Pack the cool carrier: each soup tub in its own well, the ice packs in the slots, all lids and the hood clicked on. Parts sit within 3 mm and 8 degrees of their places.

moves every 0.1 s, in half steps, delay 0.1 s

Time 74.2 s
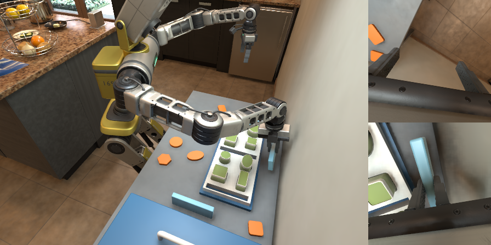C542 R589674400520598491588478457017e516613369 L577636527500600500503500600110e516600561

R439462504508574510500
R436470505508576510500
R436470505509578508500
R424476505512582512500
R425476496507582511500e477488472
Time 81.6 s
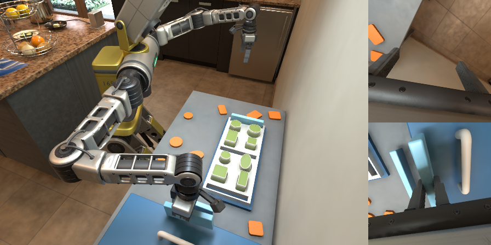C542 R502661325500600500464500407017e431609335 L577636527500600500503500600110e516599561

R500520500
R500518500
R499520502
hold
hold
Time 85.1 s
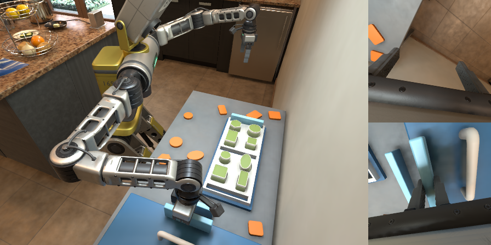C542 R503665326500600500464500407017e431609335 L577636527500600500503500600110e516599561

R582494569
R596506581
R598512582
R594514579
R586514574
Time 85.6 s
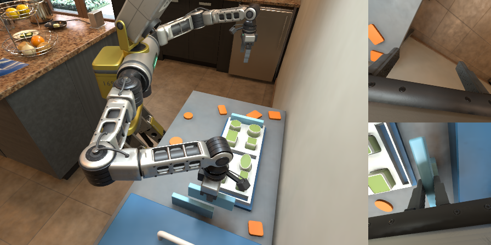C542 R523663344499600500464499407017e452609333 L577636527500600500503500600110e516599561

R562516555
R538516533e545498507
R518512513e522496502
R507502504e506496501
hold
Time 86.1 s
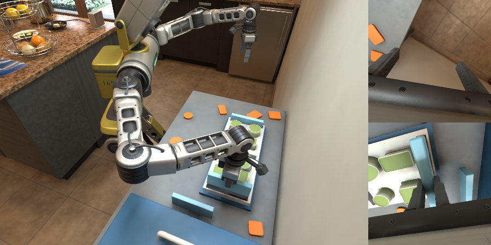C542 R538668357499600500464500407017e470609335 L577636527500600500503500600110e516599561

hold
hold
hold
R498516499
R498532499
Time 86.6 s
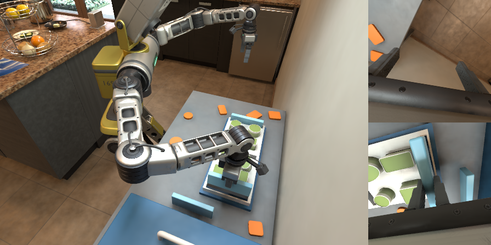C542 R538668357500600500464500407017e469609335 L577636527500600500503500600110e516599561

R501534498
R500528500
R500524500
R500522500
R500520500
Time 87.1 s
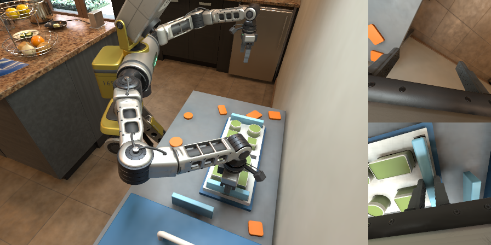C542 R538676356500600500464500407017e470610335 L577636527500600500503500600110e516599561

R499516502
R500510500
hold
hold
hold
R500500500500500500510
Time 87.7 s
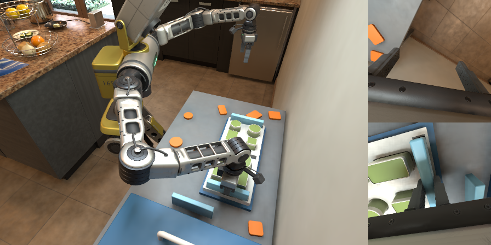C542 R538679356500600500464500407017e470611335 L577636527500600500503500600110e516599561

R500500500500500500508
hold
hold
R500498500
R500496500
R500484500
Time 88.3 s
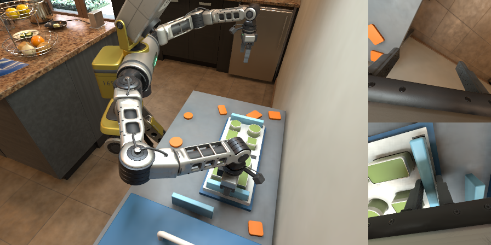C542 R538679356500600500464500407025e470611335 L577636527500600500503500600110e516599561

R499466502
R488446497
R466432486
R438444475500502500500
R408474467
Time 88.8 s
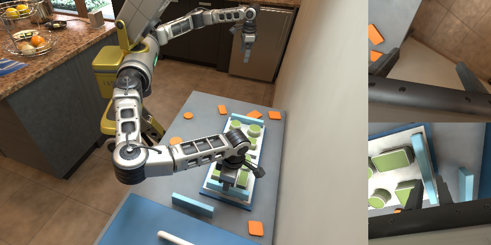C542 R535668355500600500464500407025e466609334 L577636527500600500503500600110e516599561

R395502461
R397516462e389500504
R417524470502502501509e412502509
R446528481e446502507
R474522489e476500504
